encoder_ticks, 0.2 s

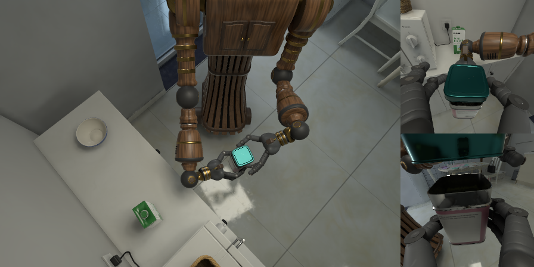R joints 44 -2 30 -109 105 160, 577 -1 111, -36 91 -21, 93 37 0, 67, tips 0 -47 144, 23 37 146, 0 37 146, -23 38 146. L joints 10 -4 106 -121 82 -148, 567 14 215, 35 -87 -34, -93 -37 0, 74, tips 0 46 145, 23 -77 145, 0 -46 146, -23 -77 145. Torso joints 808. Camera 828 -161 1249, -32 -1 -95, -1 100 0
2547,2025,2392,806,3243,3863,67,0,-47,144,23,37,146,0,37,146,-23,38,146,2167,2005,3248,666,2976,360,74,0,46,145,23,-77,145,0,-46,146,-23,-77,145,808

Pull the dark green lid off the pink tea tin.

2542,2027,2402,808,3244,3868,52,0,-3,132,23,11,140,0,12,141,-23,12,140,2168,2004,3249,665,2979,360,59,0,2,131,23,-77,145,0,17,118,-23,-77,145,808
